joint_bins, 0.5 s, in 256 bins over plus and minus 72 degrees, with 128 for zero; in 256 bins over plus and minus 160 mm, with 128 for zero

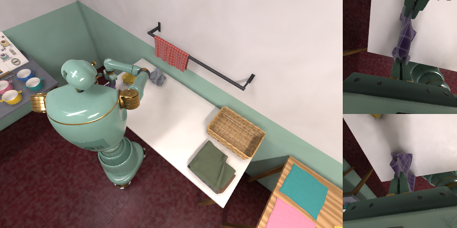R joints 76 19 -83 90 109 -99 -36, 457 -22 158, -7 17 -98, -71 -70 -7, 3. L joints 47 21 -61 121 98 -141 84, 374 58 156, 16 -7 -98, -71 -70 -7, 3. Torso joints 368. Base. Camera -544 -381 1288, 50 -10 -86, -9 -99 6

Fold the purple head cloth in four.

126 123 133 128 114 138 126 2 140 140 118 136 128 127 132 3 128 128 128 128
